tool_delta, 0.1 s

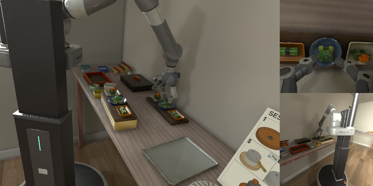R 206 499 1090, 6 99 10, -41 -7 91, 42, tips 0 -34 176, 30 123 159, 0 32 178, -30 124 157. Base. Camera 580, 4 40 91, 100 -9 0

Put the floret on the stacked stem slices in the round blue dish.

R500500487500500500501t500501500i500502498m500500500r500500500 B500500500
